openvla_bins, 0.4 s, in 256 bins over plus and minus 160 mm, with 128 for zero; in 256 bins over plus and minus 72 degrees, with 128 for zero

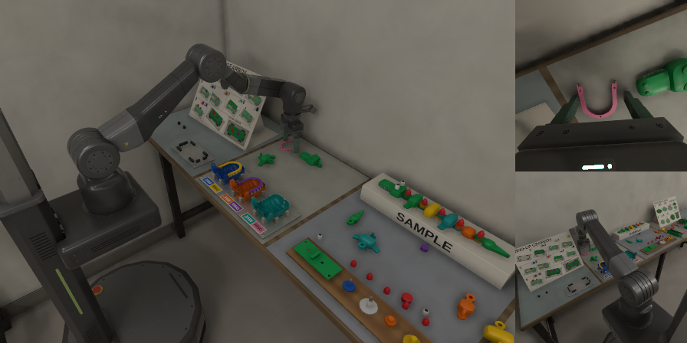R 136 -112 1463, 1 79 61, 39 56 -73, 83. Base. Camera 815, -1 -80 -61

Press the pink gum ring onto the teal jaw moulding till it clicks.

128 128 128 128 128 128 140 128 128 128
